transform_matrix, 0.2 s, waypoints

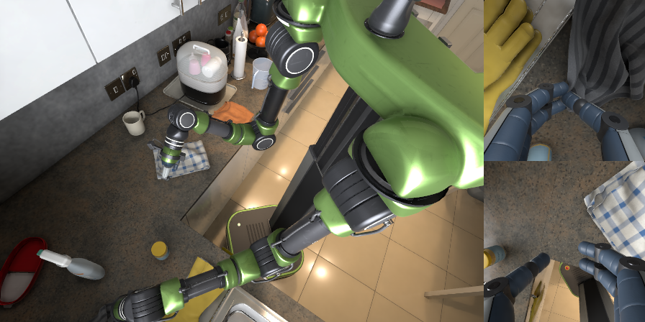R 482 -125 1103, 20 1 -98, -41 -91 -9, 35, tips 0 -26 145, 12 25 147, -12 25 147. L 619 291 979, 4 1 -100, 99 -16 4, 0, tips 0 5 145, 12 -4 147, -12 -4 146. Base. Camera 381 358 1903, -18 -51 -84, -97 21 9
right matrix: 0.888 -0.411 0.205 0.482 -0.421 -0.907 0.005 -0.125 0.184 -0.091 -0.979 1.103; gripper: 0.035; thumb: 0.000 -0.026 0.145; index: 0.012 0.025 0.147; middle: -0.012 0.025 0.147
left matrix: 0.160 0.986 0.039 0.619 0.987 -0.160 0.009 0.291 0.015 0.037 -0.999 0.979; gripper: 0.000; thumb: 0.000 0.005 0.145; index: 0.012 -0.004 0.147; middle: -0.012 -0.004 0.146
base: 0.000 0.000 0.000

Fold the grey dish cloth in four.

right matrix: 0.888 -0.411 0.205 0.482 -0.421 -0.907 0.005 -0.125 0.183 -0.091 -0.979 1.103; middle: -0.012 0.026 0.147
left matrix: 0.186 0.982 0.046 0.617 0.982 -0.186 0.007 0.287 0.015 0.044 -0.999 0.998; thumb: 0.000 -0.023 0.127; index: 0.012 0.020 0.133; middle: -0.012 0.017 0.134
